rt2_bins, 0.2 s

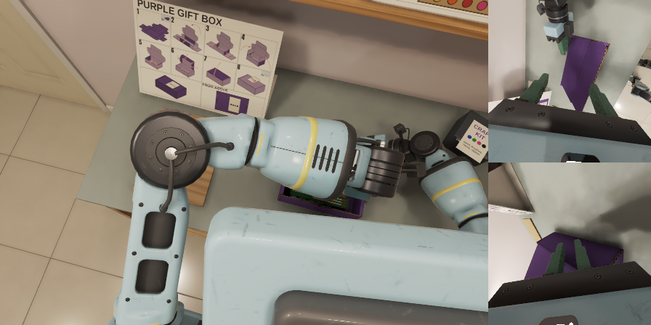R 614 -54 60, -7 76 -65, -5 -65 -76, 20. L 491 -17 294, 37 -6 -93, -93 -2 -37, 78. Base. Camera 214 151 977, 31 8 -95, 27 -96 0

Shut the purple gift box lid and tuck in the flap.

0 125 128 127 128 128 128 209 125 128 114 128 117 127 74 128 128 128
